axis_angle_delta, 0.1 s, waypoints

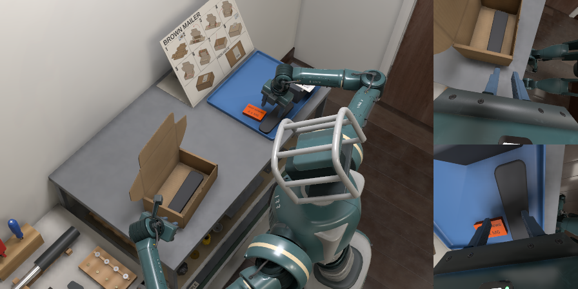R 352 -470 44, 13 -2 -99, -98 16 -13, 66. L 420 176 120, 0 -62 -78, -100 1 -1, 26. Base. Camera -81 859 1666, 27 -53 -80, -88 -47 2

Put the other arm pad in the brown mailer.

right position: -0.9 -0.4 1.0; rotation: -0.27 -0.96 -0.02 1.5
left position: 0.0 0.0 0.0; rotation: 0.33 -0.92 -0.23 0.3
base: 0.0 0.0 0.0
